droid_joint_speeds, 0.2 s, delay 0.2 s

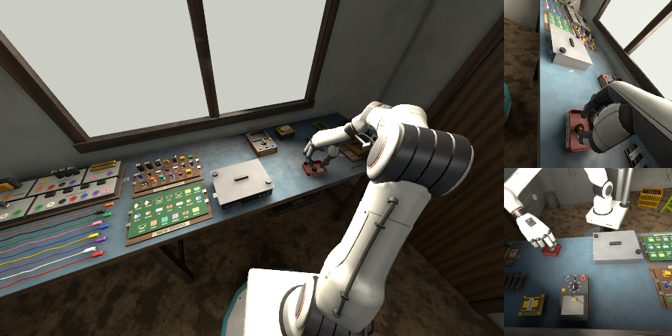R joints 24 27 85 10 93 -138, 619 -101 53, 2 0 -100, 25 97 1, 28, tips 21 40 177, 34 89 178, 9 90 178, -14 60 83, -31 58 76. Torso joints 338. Base. Head 4 45. Camera 22 162 606, 70 5 -71, 8 -100 0

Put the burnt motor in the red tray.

[0.00, 0.00, 0.00, 0.00, 0.00, 0.00, 0.81, 0.000, 0.000, 0.000, 0.000, 0.000, 0.000, 0.000, -0.006, -0.005, 0.000, -0.004, 0.013, 0.005, -0.003, 0.007, 0.000, 0.000, 0.000, 0.00, 0.00, 0.00]
